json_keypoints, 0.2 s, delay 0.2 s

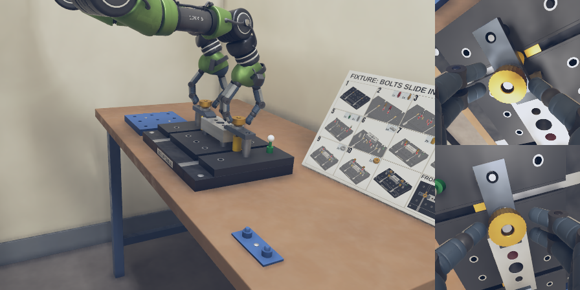R 591 -101 142, -17 2 -99, -98 12 17, 43, tips 0 -31 145, 12 29 147, -12 30 147. L 592 99 142, -14 9 -99, 81 -56 -17, 43, tips 0 30 145, 12 -29 146, -12 -29 146. Base. Camera 62 -956 413, 45 83 -33, 88 -47 5
{"right": {"points": [611.1, -103.8, 260.1, 622.0, -105.0, 136.5, 560.2, -97.4, 147.1], "thumb": [0.0, -30.6, 145.2], "index": [11.5, 29.4, 146.7], "middle": [-11.5, 30.0, 146.9]}, "left": {"points": [608.5, 88.4, 259.8, 616.9, 81.8, 136.3, 566.1, 116.8, 146.8], "thumb": [0.0, 30.3, 145.0], "index": [11.5, -29.3, 146.3], "middle": [-11.5, -29.4, 146.4]}, "base": [0.0, 0.0, 0.000]}

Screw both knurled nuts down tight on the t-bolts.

{"right": {"points": [611.2, -100.6, 260.6, 624.2, -99.3, 137.2, 562.1, -104.7, 146.8], "thumb": [0.0, -30.3, 145.2], "index": [11.5, 29.5, 146.6], "middle": [-11.5, 30.1, 146.9]}, "left": {"points": [610.2, 90.3, 260.6, 621.7, 86.0, 137.2, 564.4, 109.5, 147.0], "thumb": [0.0, 30.4, 145.0], "index": [11.5, -29.5, 146.3], "middle": [-11.5, -28.9, 146.4]}, "base": [-0.1, 0.0, 0.000]}
